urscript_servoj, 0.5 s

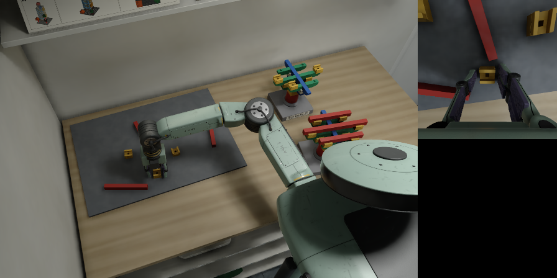R joints -1 103 -98 85 -76 83 94, 641 398 31, 0 0 -100, -16 -99 0, 44. Torso joints 612. Base. Camera -94 456 1250, 55 -20 -81, -32 -95 1
servoj([-0.0255, 1.8061, -1.7095, 1.4903, -1.3220, 1.4567, 1.6422])
rq_move(161)
set_torso([0.612])
set_base([0.000, 0.000, 0.0000])

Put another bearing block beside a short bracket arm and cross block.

servoj([-0.0258, 1.8046, -1.7112, 1.4914, -1.3237, 1.4537, 1.6430])
rq_move(246)
